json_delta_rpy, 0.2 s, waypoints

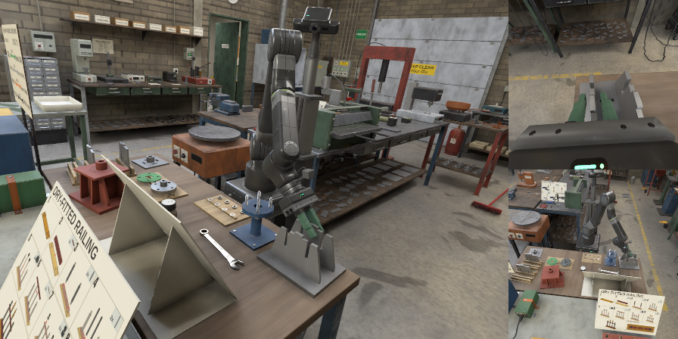R 274 463 104, -6 74 -67, 100 8 0, 26. Base. Camera 911 882 548, -63 -69 -35, -76 65 9

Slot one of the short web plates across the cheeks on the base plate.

{"arm": {"position": {"x": 3.3, "y": -3.0, "z": 36.3}, "rotation": {"roll": 0.3, "pitch": -0.3, "yaw": -1.0}}}
